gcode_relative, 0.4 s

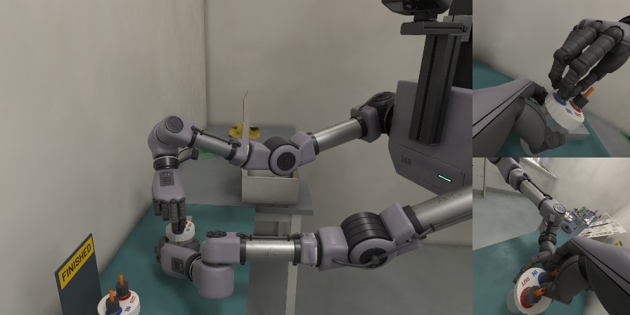R 667 -164 141, 0 0 -100, 1 100 0, 26, tips 15 27 124, 22 68 126, 5 68 125, -11 40 66, -27 37 59. L 659 -180 72, -27 -92 -28, -96 28 -1, 56, tips 16 -14 124, 24 -84 125, 5 -85 125, -14 -84 121, -34 -77 109. Base. Camera 732 624 594, -25 -91 -33, -96 27 0

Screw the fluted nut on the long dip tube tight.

T1 G91 G1 X0.0 Y-0.2 Z0.8 A0.0 B-0.1 C8.1 S26.3
T2 G91 G1 X0.0 Y0.0 Z0.0 A0.0 B0.0 C0.0 S41.0
